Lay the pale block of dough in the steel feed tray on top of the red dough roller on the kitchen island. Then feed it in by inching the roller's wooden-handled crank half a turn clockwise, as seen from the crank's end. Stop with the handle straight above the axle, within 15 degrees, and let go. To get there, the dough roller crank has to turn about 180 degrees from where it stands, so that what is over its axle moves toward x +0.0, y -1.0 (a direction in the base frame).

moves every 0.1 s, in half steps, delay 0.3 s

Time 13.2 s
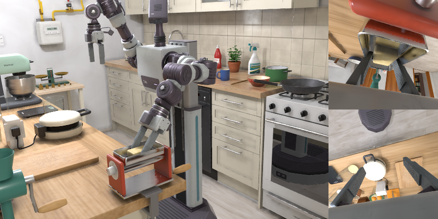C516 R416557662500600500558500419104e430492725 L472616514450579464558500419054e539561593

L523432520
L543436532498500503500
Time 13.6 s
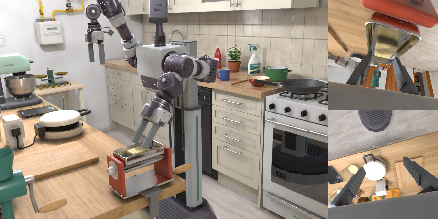C516 R416557662500600500558500419104e430492725 L474606516450579464559500419054e540557593

L587490561488500516500
L593504563487500518500
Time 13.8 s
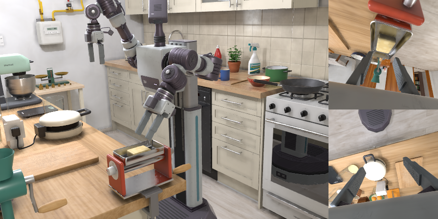C516 R416557662500600500558500419104e430492725 L480601520449577463559500419054e549558596

Re502504491 L590512563488502519500e621554581
L587526561488502519500e608558589
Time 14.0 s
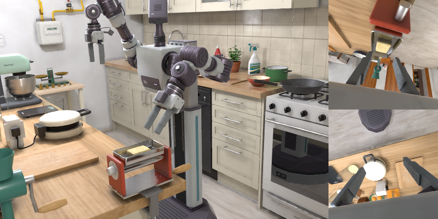C516 R416557662500600500558500419104e430492725 L486599523446574461559500419054e554560598

L578544556487502520500e595568594
L568566546488502519500
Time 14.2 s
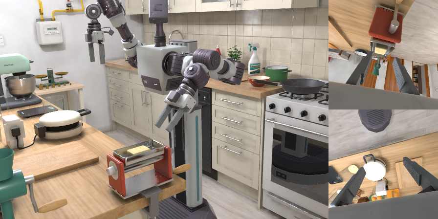C516 R417557662500600500558500419104e430492725 L495600529442569457559499419054e568564605

L555582537488500519500
L541594526488500519500
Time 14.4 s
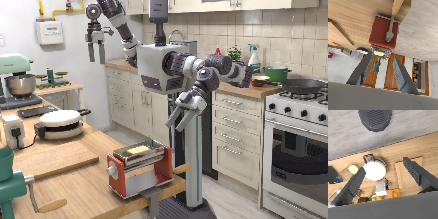C516 R416557662500600500558500419104e430492725 L505605536437562454559499419054e584573618

L531598518486500519500e525564559
L522596511487502518500e509568542
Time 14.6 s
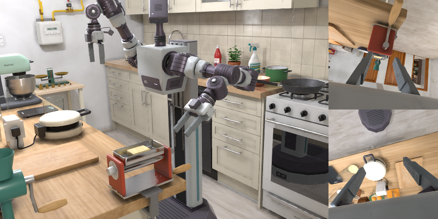C516 R416557662500600500558500419104e430492725 L511613539433556452559500419054e590579627

L511592506489500514500e496564525
L495580494e483548500
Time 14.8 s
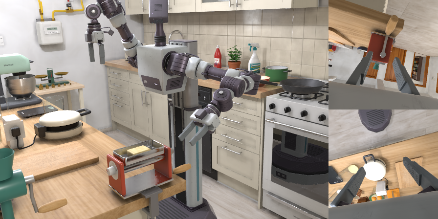C516 R416557662500600500558500419104e430492725 L514620541430551450559500419054e592582631

L479568484498500503492
L470548477
